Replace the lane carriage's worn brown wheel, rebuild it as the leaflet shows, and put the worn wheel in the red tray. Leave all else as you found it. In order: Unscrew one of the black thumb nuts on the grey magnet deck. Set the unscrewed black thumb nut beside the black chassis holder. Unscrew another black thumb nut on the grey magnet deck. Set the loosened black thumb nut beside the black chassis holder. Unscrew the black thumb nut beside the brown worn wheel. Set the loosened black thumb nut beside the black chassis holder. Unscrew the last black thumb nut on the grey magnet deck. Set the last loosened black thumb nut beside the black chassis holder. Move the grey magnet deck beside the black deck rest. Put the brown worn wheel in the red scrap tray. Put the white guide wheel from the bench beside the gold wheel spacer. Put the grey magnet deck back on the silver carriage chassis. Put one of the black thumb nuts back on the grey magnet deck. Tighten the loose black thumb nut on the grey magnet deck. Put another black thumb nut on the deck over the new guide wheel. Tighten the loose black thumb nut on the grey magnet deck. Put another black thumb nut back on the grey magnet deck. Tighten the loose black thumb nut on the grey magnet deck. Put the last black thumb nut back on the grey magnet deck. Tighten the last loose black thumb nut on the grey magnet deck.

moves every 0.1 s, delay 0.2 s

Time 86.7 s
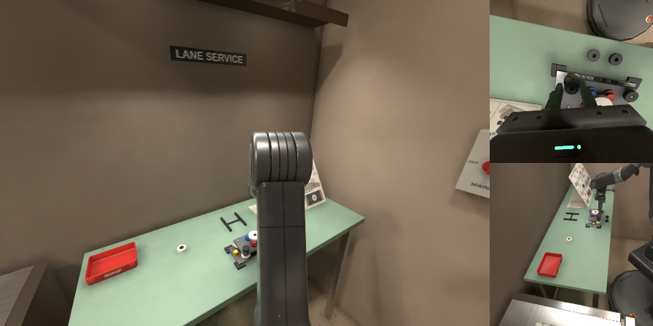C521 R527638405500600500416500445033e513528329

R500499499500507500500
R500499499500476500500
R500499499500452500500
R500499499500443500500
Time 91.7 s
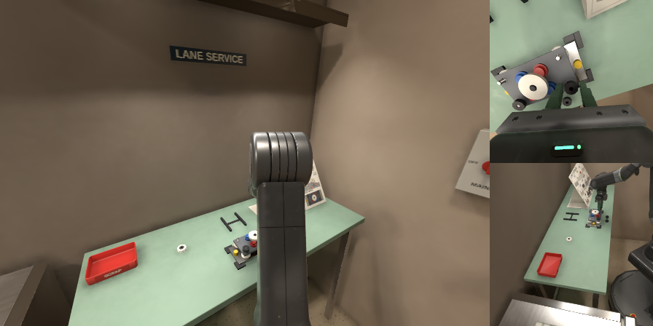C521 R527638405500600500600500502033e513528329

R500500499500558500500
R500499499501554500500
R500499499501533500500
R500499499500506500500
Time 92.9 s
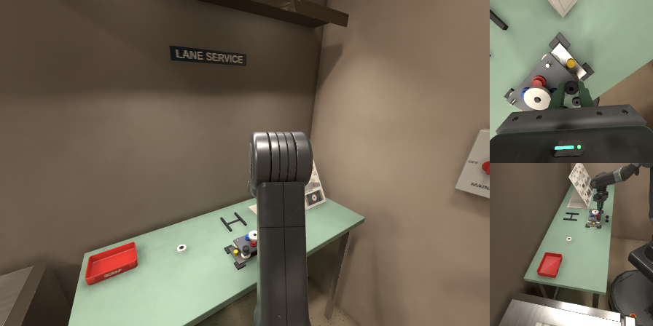C521 R527638405500600500600500510026e513528329

R501499499500442500500
R501499499500442500500
R501499499500441500500
R501499499500441500500
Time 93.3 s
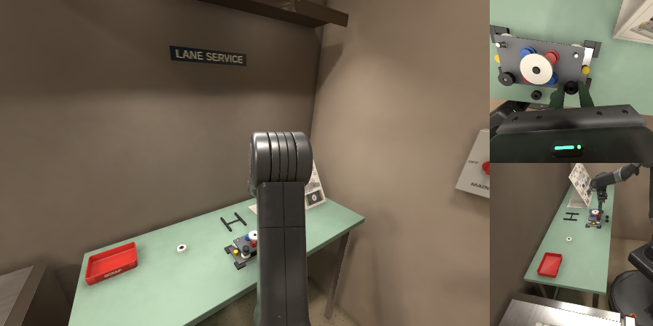C521 R527638405500600500555500583026e514527329

R501499499500442500500
R500499499500442500500
R500499499501441500500
R500499499501441500500
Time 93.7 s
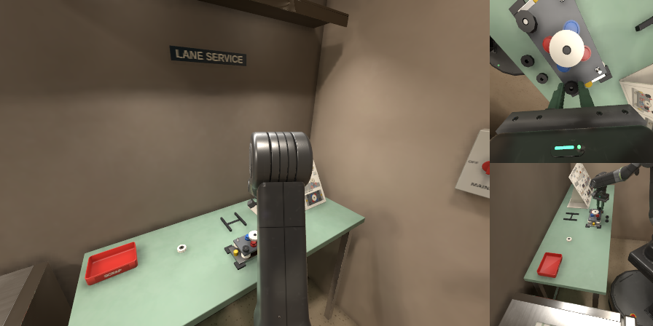C521 R527639406500600499470500595026e514529331

R500499499500442500500
R500499499500446500500
R500498499500466500500
R501496499500488500500
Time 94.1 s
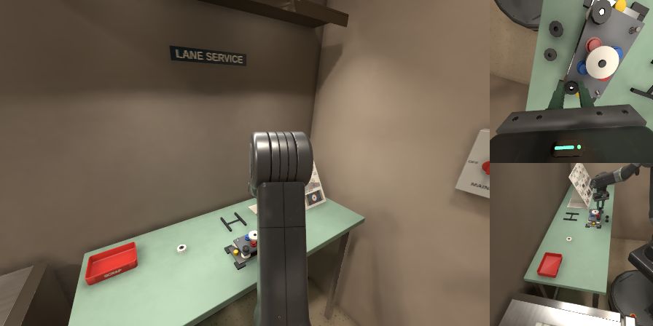C521 R527638405500600500407500538026e514527329

hold
hold
R500499499
hold
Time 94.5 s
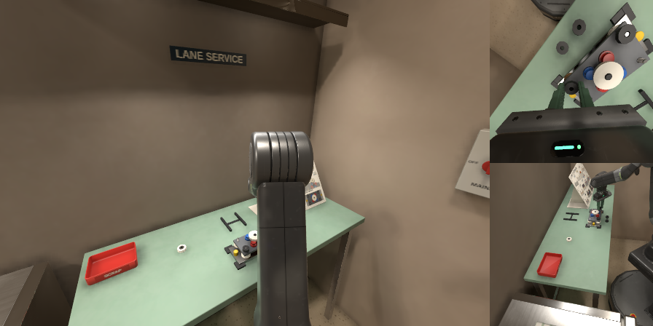C521 R527637405500600499402500519026e514527329

R500499499501502500500
R500495499501510500500
R500491499500521500500
R500487498500533500500
R502485497500543500500
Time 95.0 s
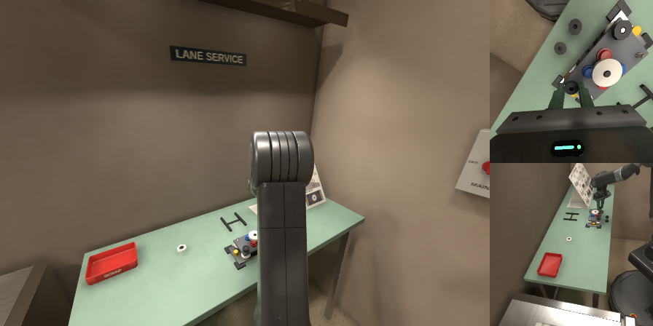C521 R527635405500600500406500534026e514527328

R507487492500547500500
R513492486500548500500
R517496481500548500500
R519499479500548500500
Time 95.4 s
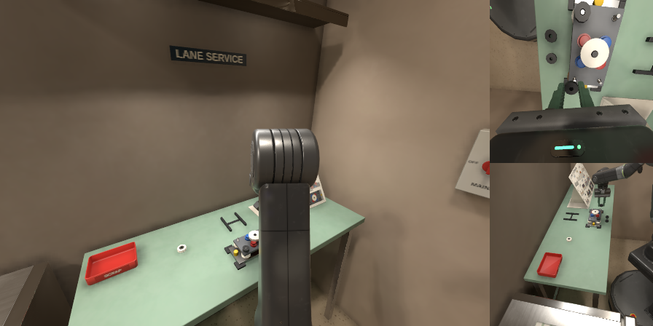C521 R530631403500600500449500586026e515526324

R517503481500548500500
R514508485499548500500
R508515491499548500500
R503522496500548500500
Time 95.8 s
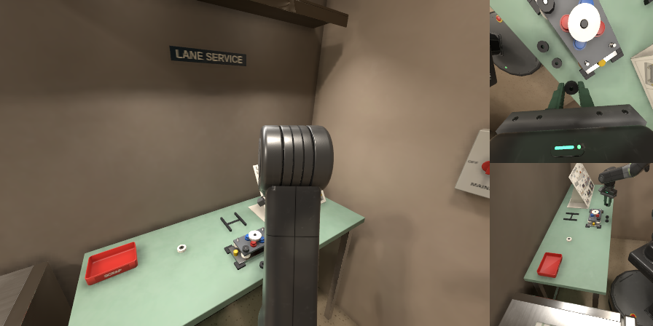C521 R537632394500600500520500598026e517523319

R500526499500548500500
R500526499500547500500
R500524499500542500500
R500521499500535500500
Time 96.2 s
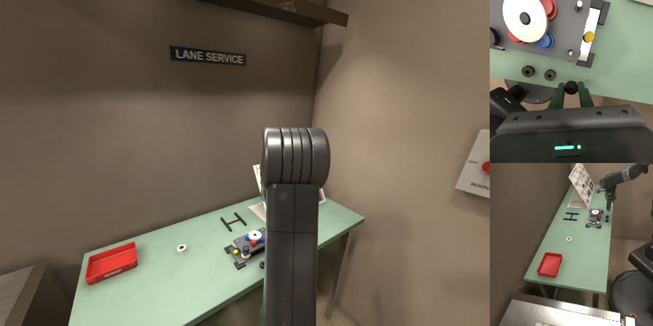C521 R538643393500600499580501560026e518525325

R500514499500521500500
R500508499501508500510
R500503499501502500500
hold
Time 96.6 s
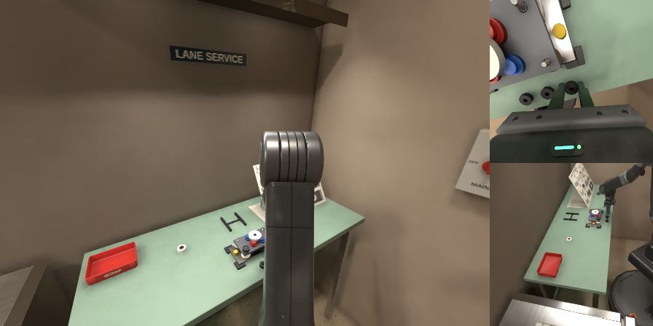C521 R538650393500600500595500530026e518527329

hold
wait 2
R500491500500512500500
R500481500500525500497
R500470499500538500500
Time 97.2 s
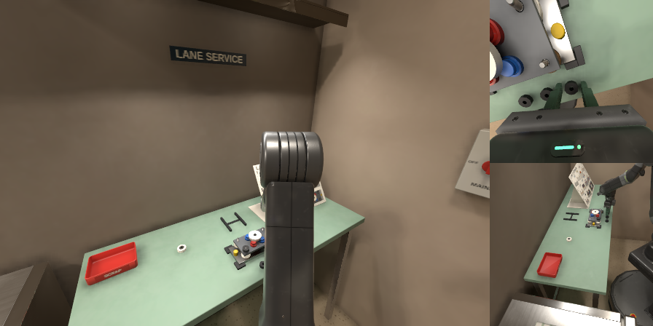C521 R538650393500600500596500527036e518527328

R499464498500549500500
R494465498500554500500
R486471498500555500500
R472482496500555500500
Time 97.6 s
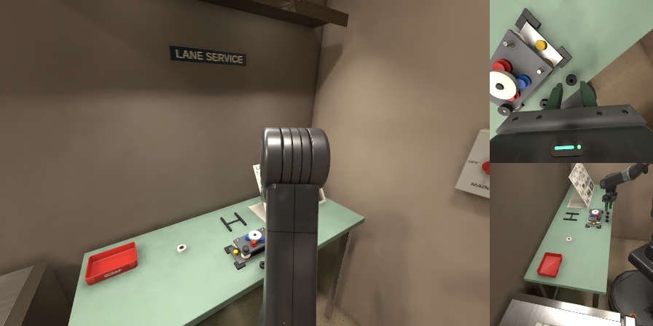C521 R538636393500600500594500465033e517523319

R459493494500555500500
R453498493500554501500
R452500493500554501500
R453501493500555501500
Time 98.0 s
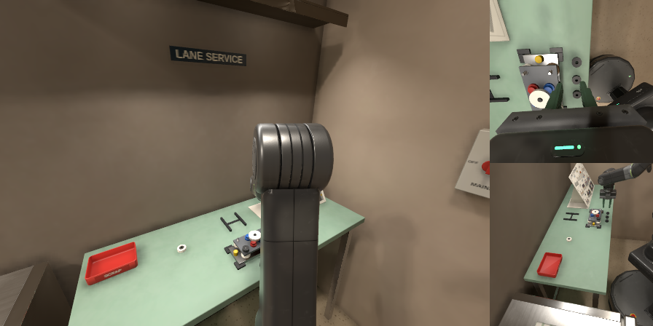C521 R523630392501600500538500407033e512521314

R455503494500555500500
R467512495500555500500
R481521497500553501500
R492520499501544501500
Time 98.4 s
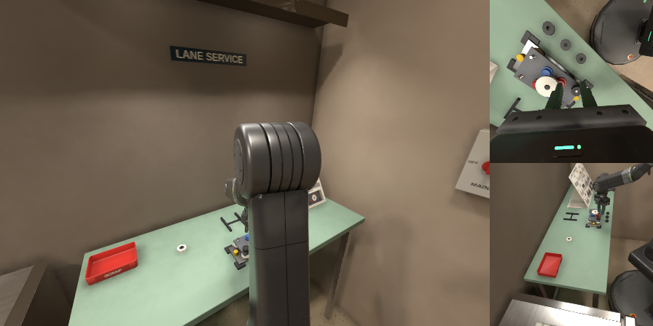C521 R504632391501600500458500409033e507523314

R498514499501532501467
R500507499500517501500
R501502499500506500500
hold
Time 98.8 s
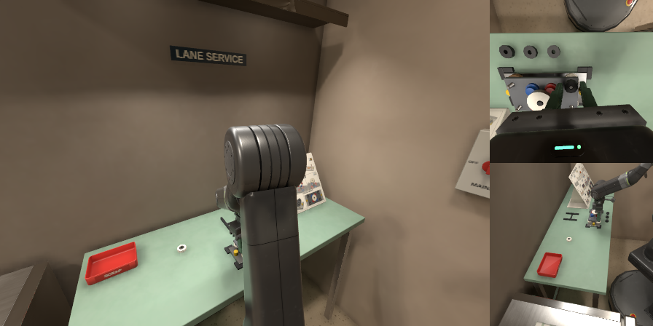C521 R500640390500600500415500448033e505524318

hold
hold
hold
hold
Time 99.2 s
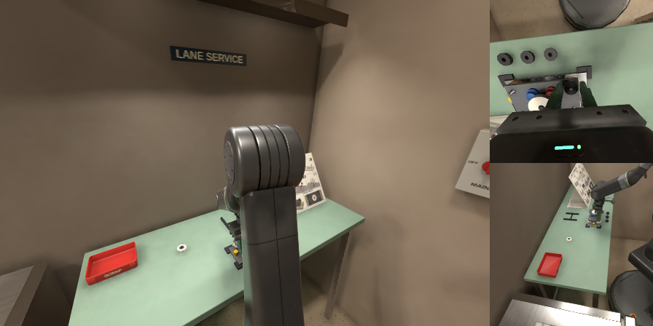C521 R500640390500600500413500450033e505524318

hold
hold
R500499500500475500500
R500499500500451500500
R500499500500441500500
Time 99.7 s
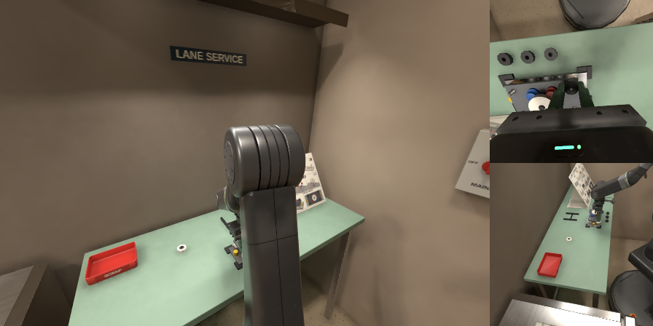C521 R500640390500600500416500446026e505524318

R500499499500440500500
R500499499500441500500
R500499499500441500500
R500499499500441500500
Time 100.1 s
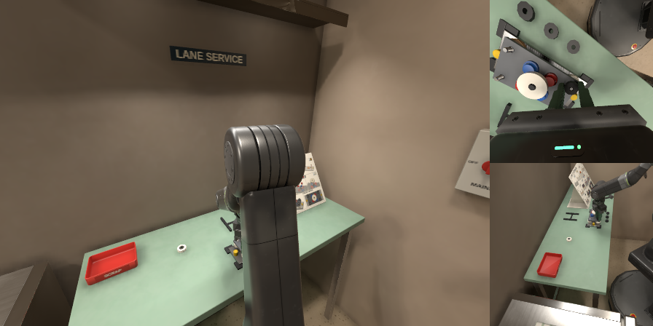C521 R500640390500600500488500401026e505524318

R500499499500441500500
R500499499500441500500
R500499499500441500500
R500499499500441500500
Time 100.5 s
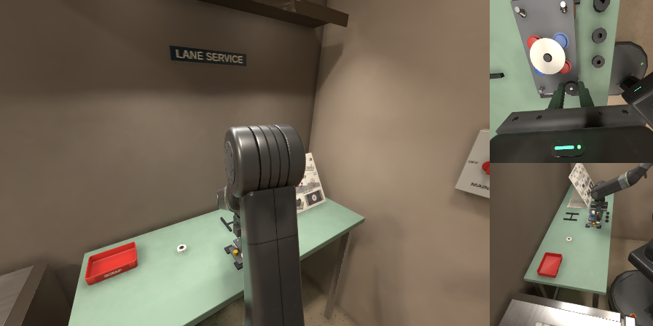C521 R500640390500600500570500428026e505524318

R500499499500441500500
R500499499500441500500
R500499499500441500500
R501499499500441500500
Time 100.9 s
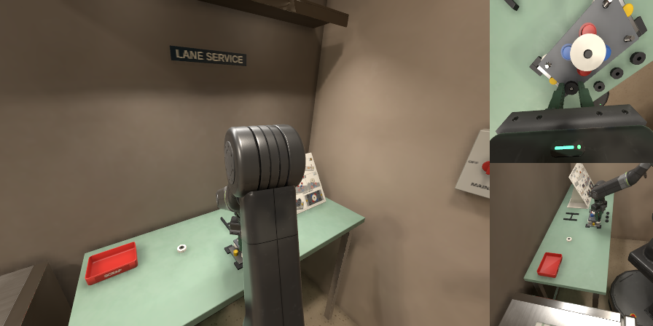C521 R500640391500600500600500510026e505524318

R501499499500441500500
R501499499500441500500
R501499499500441500500
R501499499501441500500
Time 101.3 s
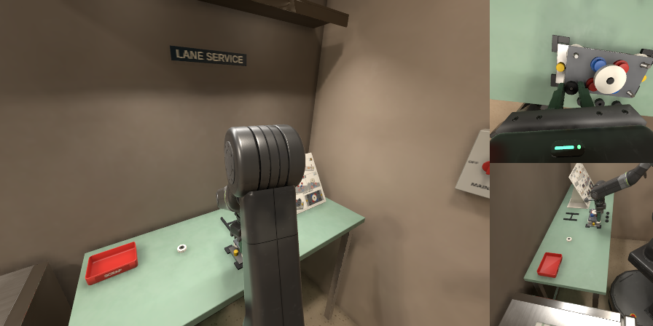C521 R500640391500600500555501584026e505524318

R501499499501441500500
R501499499500441500500
R501499499500441500500
R501499499501441500500
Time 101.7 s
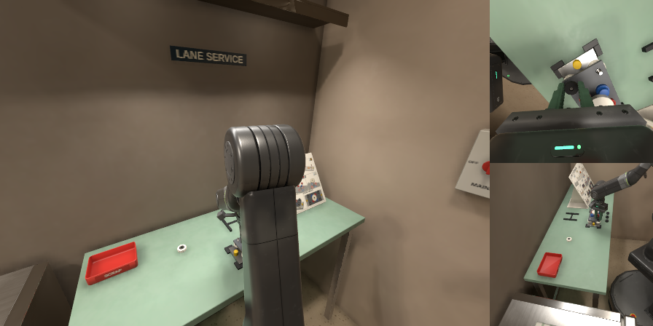C521 R500640390500600500469500595026e505524318

R501499499500441500500
R501499500500441500500
R501499500500445500510
R501499500500465500507
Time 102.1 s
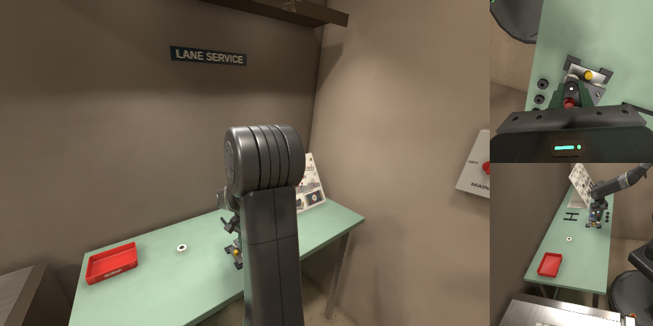C521 R500640390500600500407500536026e505524318

R500499500500486500500
hold
hold
hold
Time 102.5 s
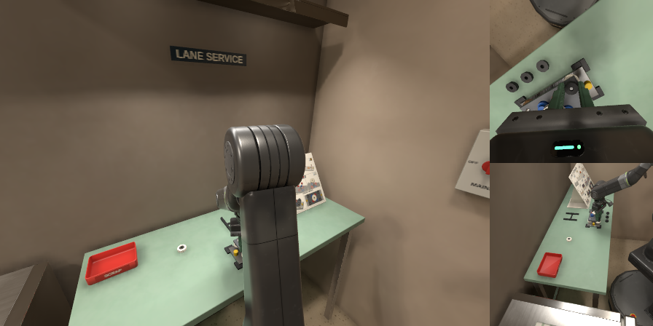C521 R500640390500600500400500492029e505524318

hold
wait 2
R501500499501525500500
R501500499501550501500
R500499499500558501500
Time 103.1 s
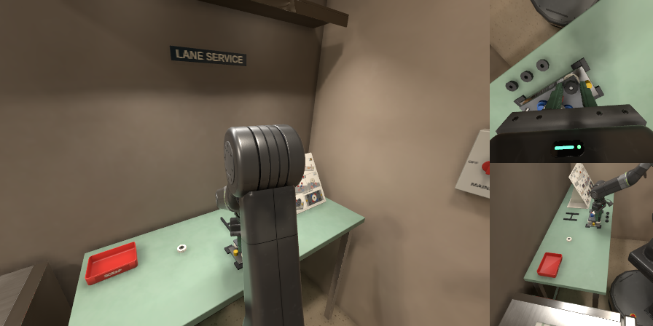C521 R500640391500600500400500498033e505524318

R500499499500559500500
R500500499500559500500
R501499499500559500500
R501499500500559500500
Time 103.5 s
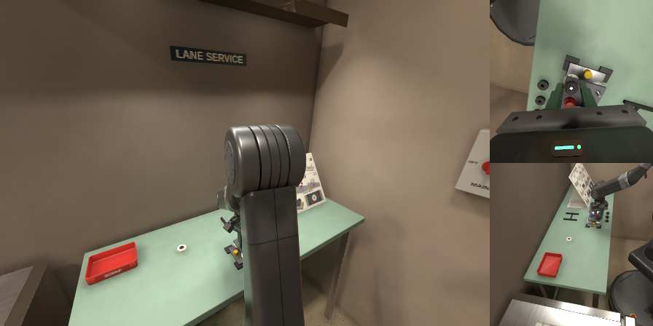C521 R500640390500600500434500575033e505524318

R500499500500559500500
R500500499500559500500
R500500499500559500500
R501500499500559501500
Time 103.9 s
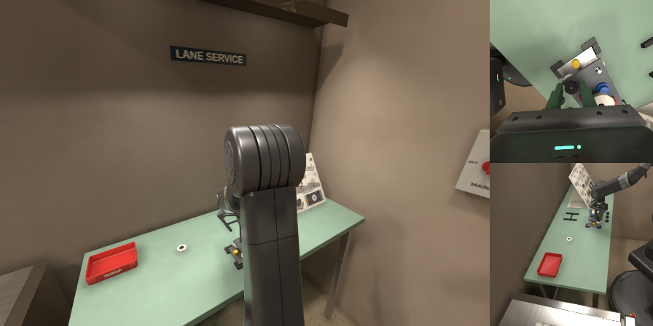C521 R500640391500600500518500598033e505524318

R501499499500559501500
R500499499500559500500
R500499500500559500500
R500500500500559500500
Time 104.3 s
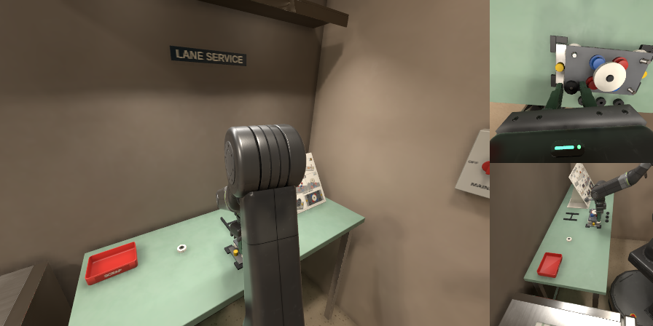C521 R500640390500600500588500547033e505524318

R501500499500559501500
R500499499500559501500
R500499499500559500500
R500500499500559500500
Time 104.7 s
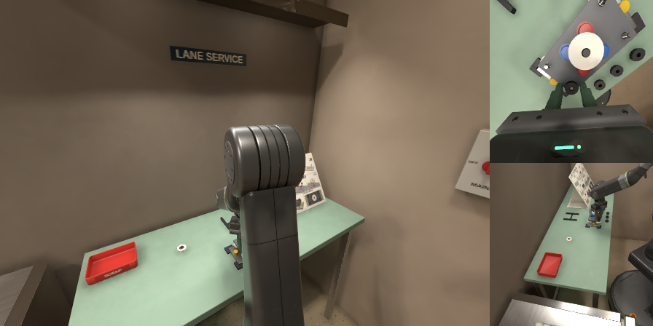C521 R500640390500600500592500461033e505524318

R501500499500559500500
R501499499500559501500
R500499500500559501500
R500499500500559500500
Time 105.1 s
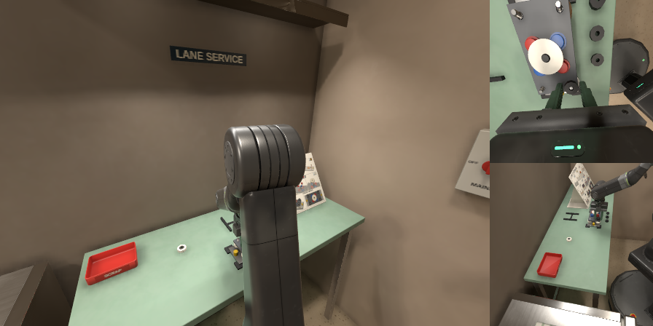C521 R500640390500600500527500404033e505524318

R501500499500559500467
R501500499500559500500
R500499499500555500500
R500499499500534500500
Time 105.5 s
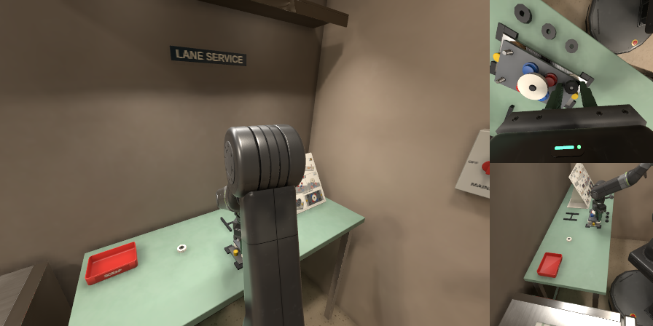C521 R500640390500600500442500419033e505524318

R500499499500507500500
R500499500500476500500
R500499500500453500500
R500499499500443500500
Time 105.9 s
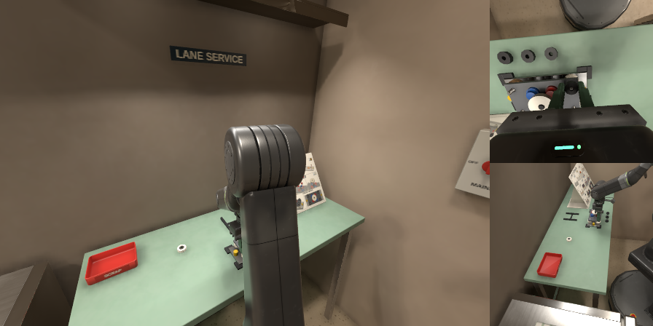C521 R500640390500600500418500443026e505524318

R500499499501441500500
R500499499500441500500
R500499499500441500500
R500499499501441500500
